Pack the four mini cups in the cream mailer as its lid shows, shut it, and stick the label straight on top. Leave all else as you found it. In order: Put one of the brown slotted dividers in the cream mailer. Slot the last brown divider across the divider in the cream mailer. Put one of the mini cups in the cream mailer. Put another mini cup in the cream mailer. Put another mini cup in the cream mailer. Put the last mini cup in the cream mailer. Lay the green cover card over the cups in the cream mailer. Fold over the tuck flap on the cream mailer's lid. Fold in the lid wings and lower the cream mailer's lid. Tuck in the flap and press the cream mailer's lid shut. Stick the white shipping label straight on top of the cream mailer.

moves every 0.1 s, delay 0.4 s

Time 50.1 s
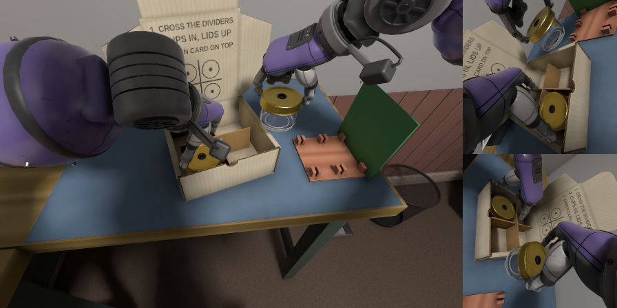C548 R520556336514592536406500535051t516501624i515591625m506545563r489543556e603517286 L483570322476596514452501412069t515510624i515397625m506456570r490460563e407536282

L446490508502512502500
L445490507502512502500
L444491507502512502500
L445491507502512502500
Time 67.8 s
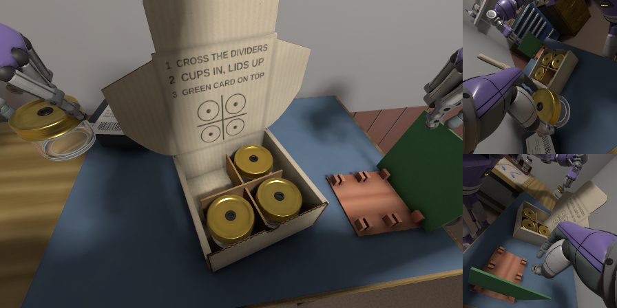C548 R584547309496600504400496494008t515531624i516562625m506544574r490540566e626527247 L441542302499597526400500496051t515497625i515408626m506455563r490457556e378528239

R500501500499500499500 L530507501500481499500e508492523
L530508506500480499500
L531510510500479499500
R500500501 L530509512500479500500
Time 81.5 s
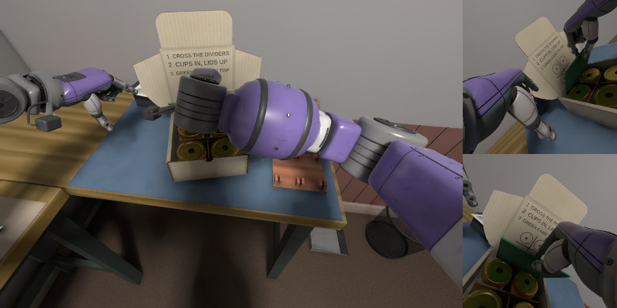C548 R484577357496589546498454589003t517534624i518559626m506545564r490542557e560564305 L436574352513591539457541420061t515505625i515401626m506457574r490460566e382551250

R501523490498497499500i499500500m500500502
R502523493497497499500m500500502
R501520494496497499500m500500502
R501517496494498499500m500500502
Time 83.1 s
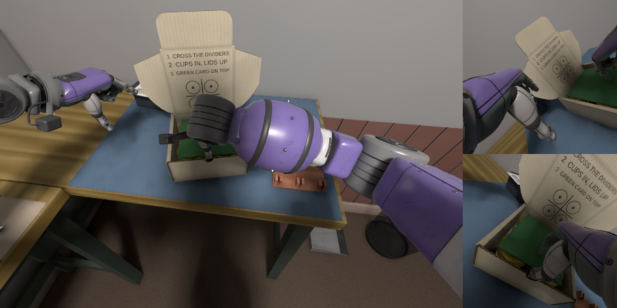C548 R485601345500600504488496599020t515523624i515571626m506544574r490540566e562568303 L436574352513591539457541419061t515505625i515401626m506457574r490460566e382551250

hold
Lt500501500
Lt500502499i502498499m499499511
Lt500504499i505495499m499487534
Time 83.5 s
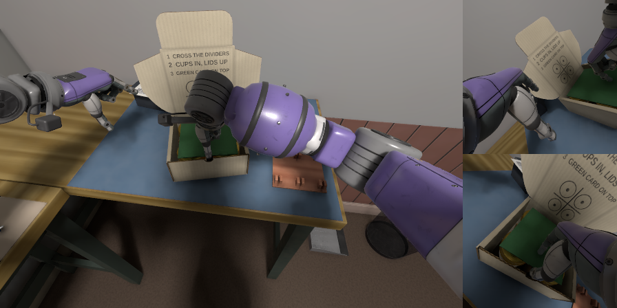C548 R485601345501599489488511599020t515523624i515571626m506544574r490540566e559566304 L436574352513591539457541419061t515505625i515401626m506457574r490460566e382551250

Lt500505499i507494499m499456547
Lt500505499i506495499m501443535
Lm501458513
Lm501477501
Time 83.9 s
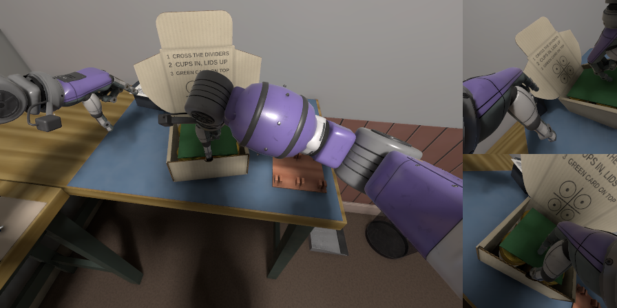C548 R485601345501599490488510599020t515523624i515571626m506544574r490540566e559566304 L436574352513591539457541420065t515507624i518399625m505455591r490460566e382551250

hold
hold
R500490499505499501500 L508497503502499498500t500496501i500505501m500505500
R500479500510498502500t500499500i500501500 L516493506504498497500m500505500
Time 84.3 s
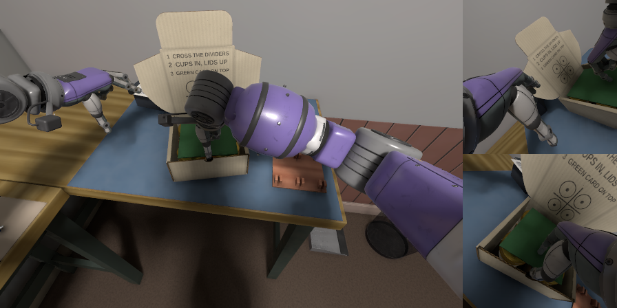C548 R485601345501599490488510599020t515523624i515571626m506544574r490540566e559566304 L436574352513591539457541420096t515512623i523394624m506401625r490460566e382551250

R500466505513497503500t500493500i500507500e509488505 L521491508505497496500t500495501i500505501m500505500
R500458510514497503500t500487500i499512500e507483507 L521492508505497496500t500493501m500501500
R499452515514498503500t500484500i499516500e505480508 L520493507505497495500t500498500m500501500
R498450516513498503500t500483500i500517500e502479508 L519492507506496495500
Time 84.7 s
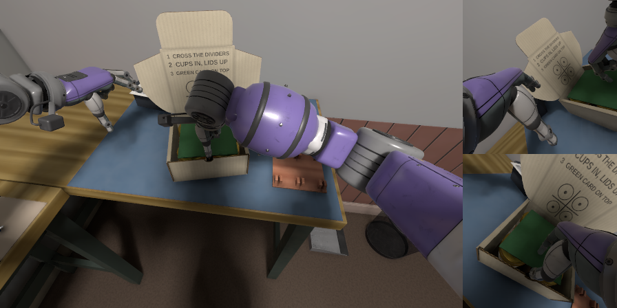C548 R485597346500600496486504599020t515522624i515571626m506544574r490540566e560566304 L439573354514590542459544420095t515509624i523399625m506399625r490460566e383552251

R498449517513497503500t500484500i500516500 L520492508506496496500
R499450517513497503500 L521492508505497496500
R499450518513497503500 L520493510504498497500
R499451517513498503500 L519495512503498497500e514509515
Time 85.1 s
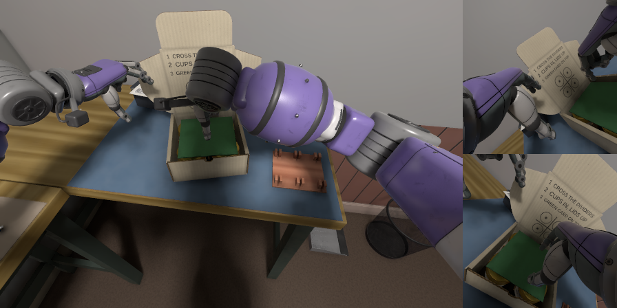C548 R485581351496599513484486598043t515508625i515587626m506544574r490540566e562560307 L446570356518586548465551421089t515504625i523401626m506400625r490460566e386556254

R498451518513498503500 L519497516e515506518
R499452519514497503500 L518498517
R498453521515496504500e503482504 L512500512
R499454524515496504500e504484503 L505500504501500500500
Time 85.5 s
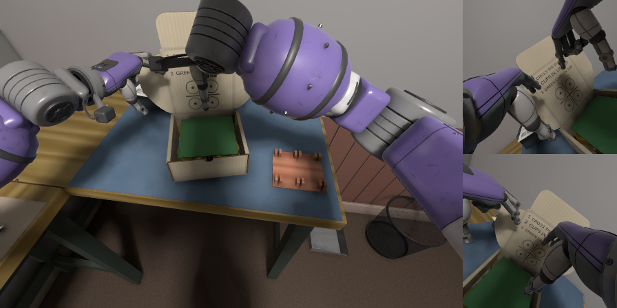C548 R484558359490594533480466592062t515494625i515600626m506544574r490540566e563550310 L455566361520582554471558424090t515505624i523401626m506400625r490460566e392562261

R498456526516496504500e502486502 L500500500
R497457527516496504500
R498461529517496504500
R498467530516496504500
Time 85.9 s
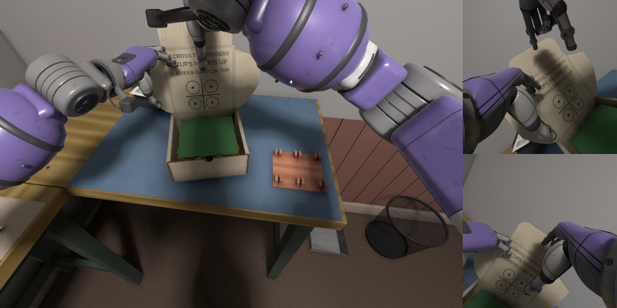C548 R483538369484585551478447582062t515494625i515600626m506544574r490540566e563542311 L460566366520581555472558424090t515505624i523401626m506400625r490460566e397563266

R497476532511497503500
R496487532505498502500
R496497533
R496503532501500500500e487494502
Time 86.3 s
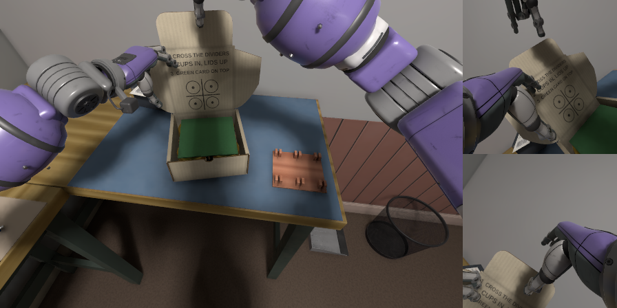C548 R482521381477570567477429567062t515494625i515600626m506544574r490540566e563539312 L460566366520581555472559424090t515505624i523401626m506400625r490460566e397564266

R497504521
hold
hold
hold
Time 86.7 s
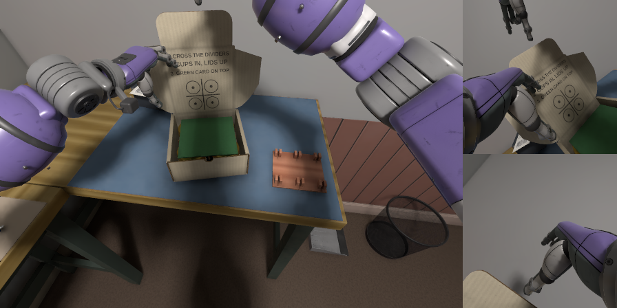C548 R480518395475567570477426563062t515494625i515600626m506544574r490540566e558537313 L460566366520581555472559424090t515505624i523401626m506400625r490460566e397564266

R501500500
Le494490501
Le490480502
R500500500 Le488474502
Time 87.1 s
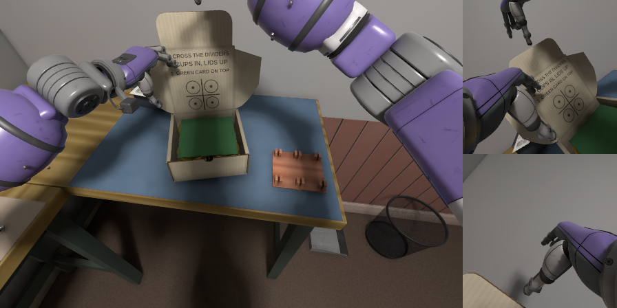C548 R480518397475567570477426563062t515494625i515600626m506544574r490540566e557536313 L460566366520581555472559424090t515505624i523401626m506400625r490460566e397564266

Le490474501
Le491475501
Le493476502
hold
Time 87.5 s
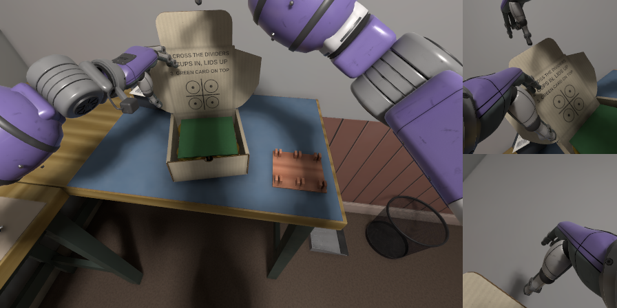C548 R480518397475567570477426563062t515494625i515600626m506544574r490540566e557536313 L460565366520581555472559424090t515505624i523401626m506400625r490460566e394557267

hold
hold
hold
R499506501 L499501507
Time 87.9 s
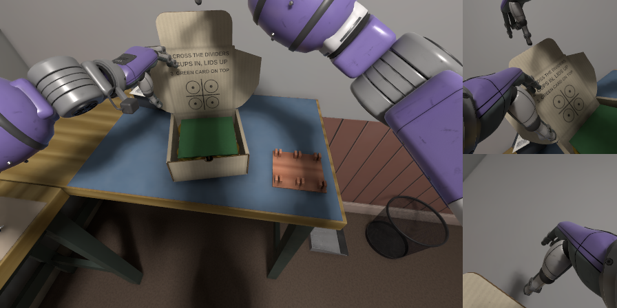C548 R480519397475567570477426563062t515494625i515600626m506544574r490540566e557536313 L460566366520581555472559424090t515505624i523401626m506400625r490460566e391550267

R499511502 L498501513
R499513500500500501500 L498501512
R501508496502500501500 L499500507
R502505488505500502500 L500500503
R504503482508501503500
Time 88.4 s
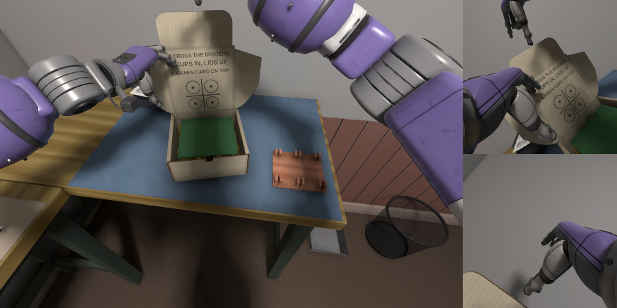C548 R479521397475567570477426563062t515494625i515600626m506544574r490540566e557537313 L460566369520581555472559424090t515505624i523401626m506400625r490460566e392549269

R505505476512500504500
R505507472515500505500t501497499e517530490
R505510470517500506500t500494499
R505514471517500507500t501491498 L498501499m500497500
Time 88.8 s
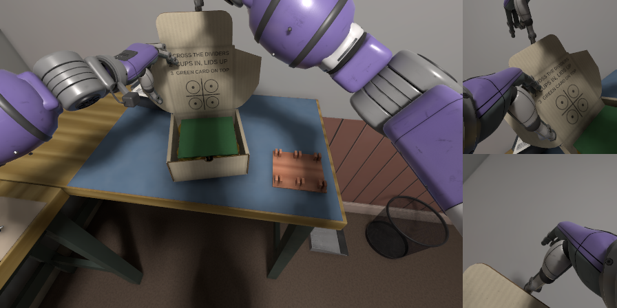C548 R480522393474562574480421558060t514497625i515600626m506544574r490540566e560543312 L460566370520581555472559424089t515505624i523401626m506402625r490460566e393548270

R505519472516500506500t501490498 L489503488500498500500
R505521476515500505500t501490497 L479503477501496500500m500497500e482499475
R503524479513500504500t500490497 L469498477501495500500
R502528483511500504500e504532480 L463494486501496499500
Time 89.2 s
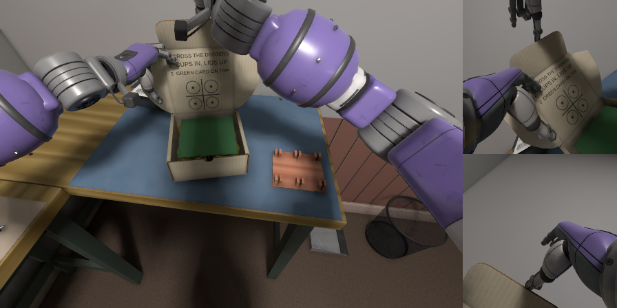C548 R482524382469541586487409539057t514500626i515600626m506544574r490540566e566557307 L459566370520581556472559424089t515505624i523401626m506402625r490460566e392549270

R501531490508500503500e502527481 L457490498501496499500m500501500
R501531496506500502500e500522484 L456488507502495500500
R499532501t500497499e498518487 L461488515502495500500
R498533506t500496499e497514490 L470491523501495499500
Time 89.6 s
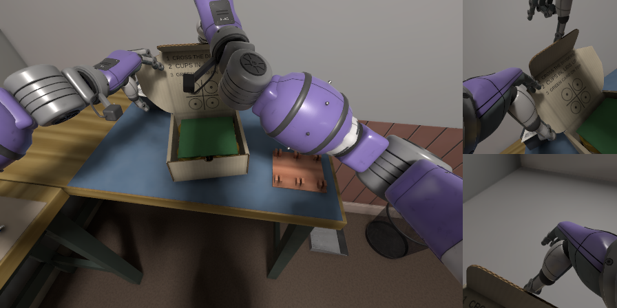C548 R484533373467523592493403522065t515492624i515600626m506544574r490540566e569571299 L448565362517580558477560424090t515506624i523401626m507399625r490460566e385547259

R498528510e496509494 L484494535501495499500
R498524512 L493498544501495500500
R499518511t500493499 L501501547502496500500
R500509507 L505499544502497500500
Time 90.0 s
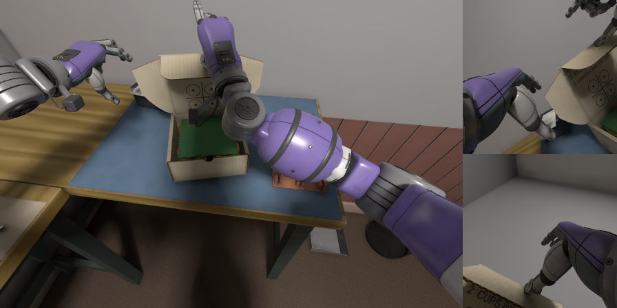C548 R484542372467517593495402516061t515496624i515600626m506544574r490540566e569577295 L434561366514578561481562424090t515506624i523401626m507400625r490460566e382544255

R508495497496500499500 L509500539
R517482489492500497500 L512500532
R526482492490500496500t499500500 L509500518
R533491500489499495500t499501500e537476501 L505500507
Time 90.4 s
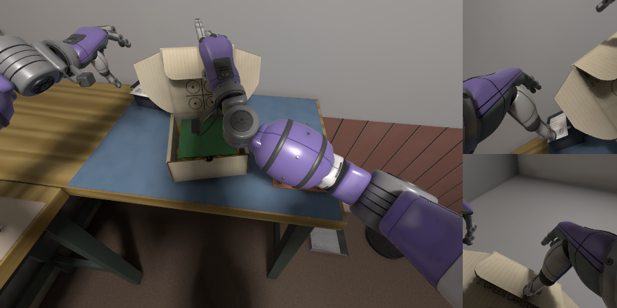C548 R484550375467517593495402517065t515492624i515600626m506544574r490540566e567580293 L431560383512577563486564424090t515506624i523401626m507400625r490460566e388544265

R539503511489498495500t499502501e540474498
R542509517489498495500t500504501e539474494
R544513521488498496500e536475492 L500501500500499500500
R546512522488498496500e534472492
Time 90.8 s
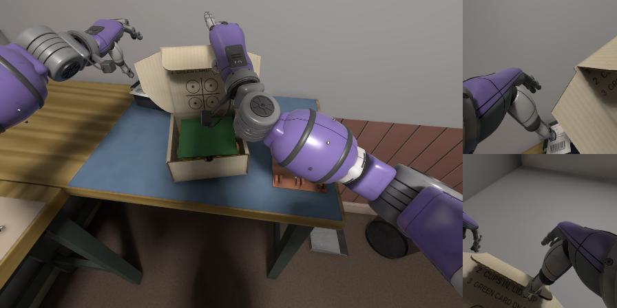C548 R493546373468531589490405529067t515490623i515599626m506544574r490540566e578574293 L434560394511577563487564424090t515506624i523401626m507400625r490460566e397544276

R545513522488498495500t500501500e530472492
R542513522488499495500e525471494
R534512524488499495500
R523512527488498495500
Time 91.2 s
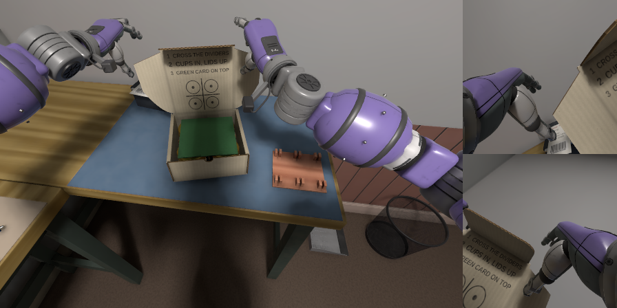C548 R511551381468547582483412544063t515494624i515599626m506544574r490540566e593564290 L434560394510577563488564424090t515506624i523401626m507400625r490460566e397544276

R508510531488498495500
R496508533488498495500
R487507534488498495500
R485505533489498496500
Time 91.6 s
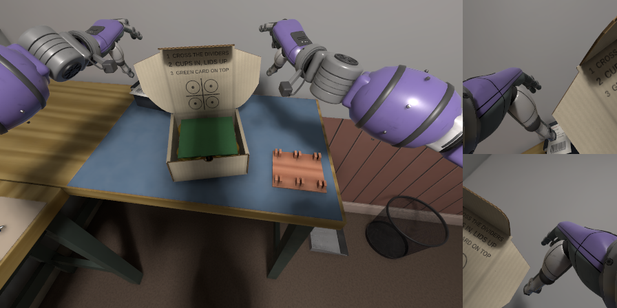C548 R525556390470562572475422557062t515494624i515599626m506544574r490540566e600552290 L434560394510577563488564424090t515506624i523401626m507400625r490460566e397544276

R489503521493499497500
R495501508
hold
hold
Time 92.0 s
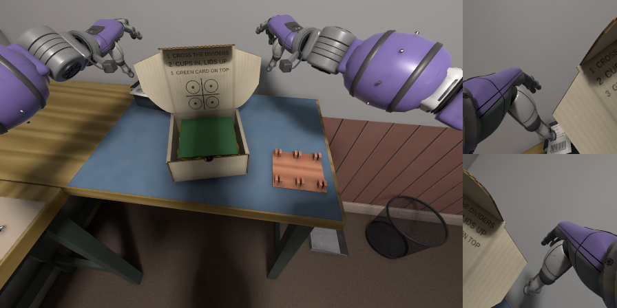C548 R522560403472575560469434568062t515494624i515599626m506544574r490540566e591540300 L434560394510577563488564424090t515506624i523401626m507400625r490460566e397544276

R494500500 L507500501
R488500500 L512501503
R487500500 L513501503
R491501498e496500502 L509500501
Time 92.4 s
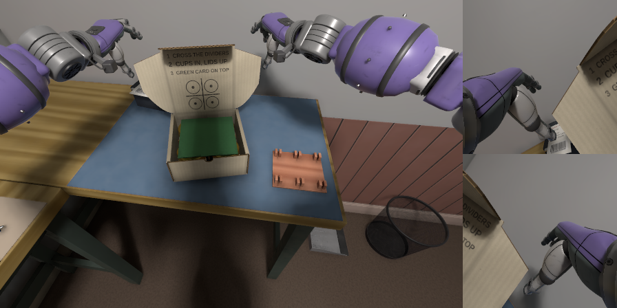C548 R521560405473577558468436570062t515494624i515599626m506544574r490540566e589538302 L434560394510577563487564424090t515506624i523401626m507400625r490460566e397544276

R496502493e502501498 L507501494
R497502487e507504495 L507502488
R497503483t503500500e509506494 L507503485
R496503482t504500501 L508503484t505499501
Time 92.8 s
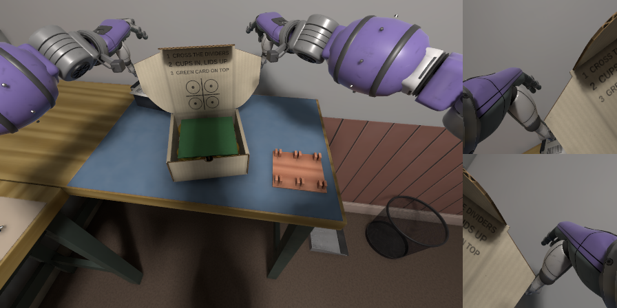C548 R517560405473577558468436570063t513494624i515599626m506544574r490540566e587539303 L438560395510577563488564424090t514506624i523401626m507400625r490460566e399545278

R495503482t506501501 L508503484t507499501
R494503483t508501501 L509503485t509499502
R493503484t510503501 L510502487
R491501487t510502501 L511501490t511498502
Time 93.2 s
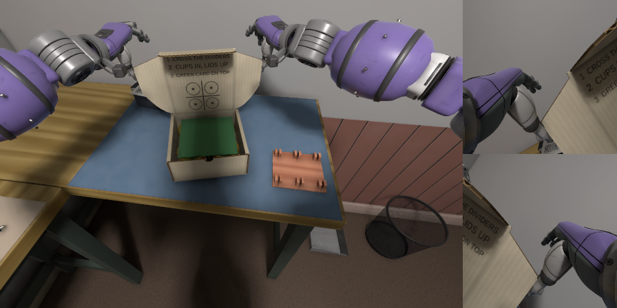C548 R517561400473577558468436570064t510493624i515599626m506544574r490540566e590540301 L440561389510577563487564424091t510506624i523401626m507400625r490460566e396547275

R488501486t511502501 L515501490t513496502
R486501485t510502501 L518501490t513496501e501504500
R483502484 L523501490t510497501
R480500484t504501500 L525500490t507497500
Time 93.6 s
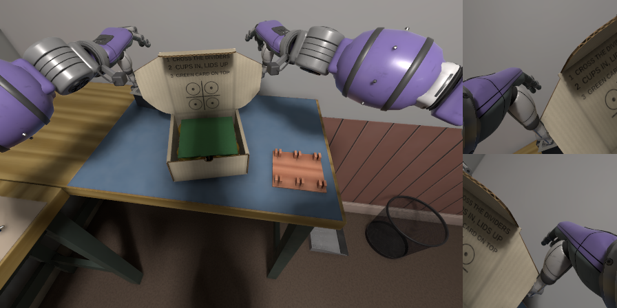C548 R516561394473577558467436569063t512494624i515599626m506544574r490540566e593541299 L443562384510577563487564424092t510508624i523401626m507400625r490460566e395549272

R479501483501501501500 L525500489501499500500t504498500
R481501481503500501500t501500500 L523501487503500500500t502498500
R485504479507500501500t500499500e499514497 L520504484507500500500t500499500
R489507477510500501500t499499500 L517507481510500501500t500499500
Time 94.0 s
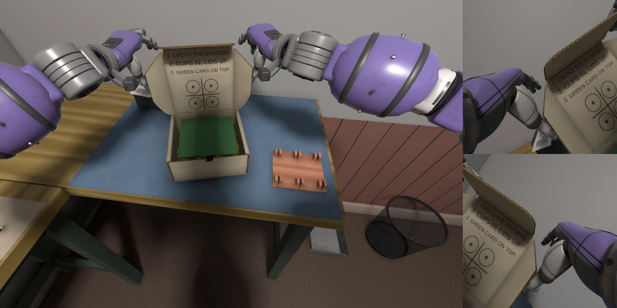C548 R509562387473577558468436570061t520496625i515599626m506544574r490540566e592544299 L451562379510577563487564424089t520505625i523401626m507400625r490460566e395551272

R495511474513500502500 L512511476514500502500t500499500
R501514472516500503500 L507514473516500502500t500499500
R505519470518501503500 L504518470518500502500t500499500e499537468
R506522469519500503500t501500500 L503522469519500502500i501501500e503539464
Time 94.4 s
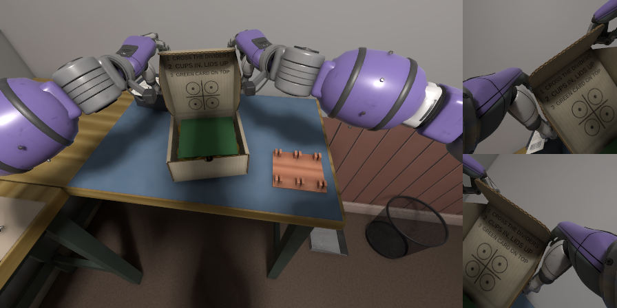C548 R504562381473573563468431565062t517495625i515600626m506544574r490540566e591547299 L458563374510573568487569428089t518505625i523401626m507400625r490460566e397555272

R506526471519500503500t501499499 L503525470520500502500t501500500e508541461
R505528473520500503500i500498500m500499501e502534472 L503528472520500502500t501501500i500502500e514541460
R504530476520500503500e497530476 L502530475520500503500e517537464
R503528480518500503500i500498500e495524482 L502528480518500503500
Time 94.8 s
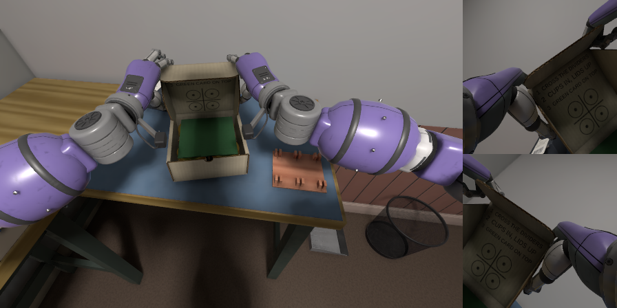C548 R504567370471556578471417548062t516495625i515601625m506544574r490540566e594560292 L460567364508556583484583446089t516504624i524400625m507400625r490460566e397568262

R501520487512500502500 L502519487511500502500t502501500
Ri500501500 Li500499500
Ri500501500 L500502499501500500500t502502500
Rt503499500
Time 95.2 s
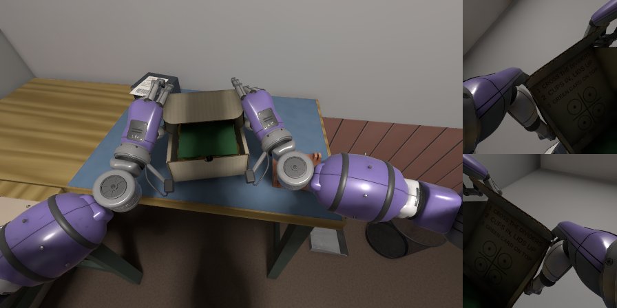C548 R506578359469528591475405521061t515495624i515598625m506543575r490540566e595576279 L461578353506528596481594473088t515504624i524402625m507400625r490460566e402586244

hold
R501499499499501500500t503499501
R507493496496504502500
R512485492493508504500t501505501i500497500
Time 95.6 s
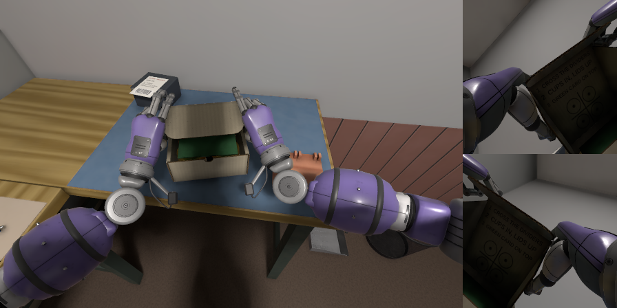C548 R506580357468524592476404516062t515495624i515599625m507543575r490540566e594577278 L461580351506524597480595477090t515506624i524401625m507400625r490460566e403587243

R512477487492510505500t499512500i500491500
R508473483492511505500i500488500 L501500500
R505470481492511505500t499509499i500488500 Lt503500500
R501471481491510505500t499510500i500488500e491503506
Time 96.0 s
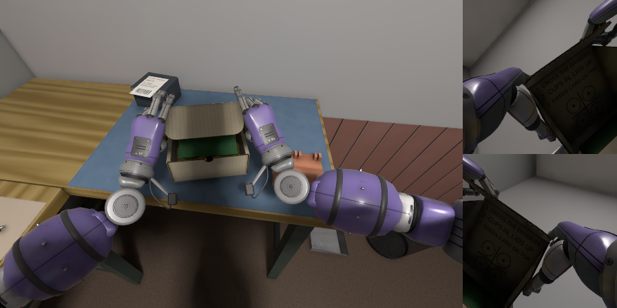C548 R509577356473528592479405522061t517495625i515598625m507543575r490540566e596577276 L461580351506524597480595477090t515506624i524400625m507400625r490460566e403587243

R493476482491508504500t500511500i500489500e483506512
R485483486492506503500t500509500i500495500
R475492490492503501500t500502500i500497500
R468497492493501499500t500502500
